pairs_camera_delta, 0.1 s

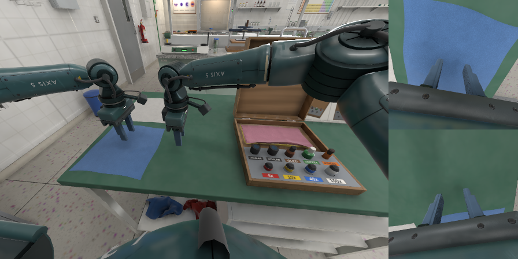R -49 28 454, 0 76 64, -11 64 -76, 40. L -243 12 474, -1 76 65, -13 64 -76, 40. Base. Head 6 40. Camera 1183, 0 -76 -64

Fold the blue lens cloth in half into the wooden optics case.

R: position x=+0 y=+0 z=+0 | L: position x=+0 y=+0 z=+0 | base forward=-2 left=+33 turn_left=+0.0
